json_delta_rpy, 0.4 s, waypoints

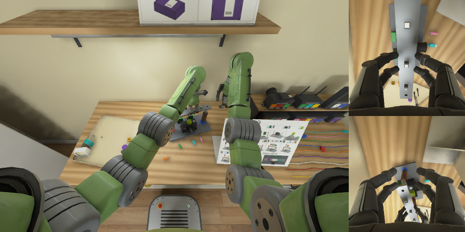R 624 -287 1081, 1 1 -100, -100 -7 -1, 41, tips 19 -28 146, 18 29 147, -18 28 146, -18 -28 146. L 598 -97 1038, 1 -1 -100, -96 -30 -1, 33, tips 19 24 146, 18 -25 146, -18 -25 146, -18 24 146. Base. Head 0 52. Camera 111 -2 1613, 61 0 -79, 0 -100 0

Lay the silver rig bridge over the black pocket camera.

{"right": {"position": {"x": -0.2, "y": 0.7, "z": 0.3}, "thumb": {"thumb_x": 0.0, "thumb_y": -0.7, "thumb_z": 0.0}, "index": {"index_x": 0.0, "index_y": -0.3, "index_z": 0.0}, "middle": {"middle_x": 0.0, "middle_y": 0.1, "middle_z": -0.1}, "ring": {"ring_x": 0.0, "ring_y": -0.1, "ring_z": -0.1}}, "left": {"position": {"x": 0.6, "y": -1.0, "z": -9.6}, "rotation": {"roll": 0.3, "pitch": 0.6, "yaw": 0.3}, "grip": 0.15, "thumb": {"thumb_x": -0.1, "thumb_y": -30.1, "thumb_z": -14.0}, "index": {"index_x": 0.0, "index_y": 43.0, "index_z": -23.0}, "middle": {"middle_x": 0.0, "middle_y": 41.9, "middle_z": -23.0}, "ring": {"ring_x": 0.0, "ring_y": -40.1, "ring_z": -21.0}}, "base": {"forward": 0.0, "left": -0.2, "turn_left": 0.0}, "head": {"pan": 0.5, "tilt": 0.0}}
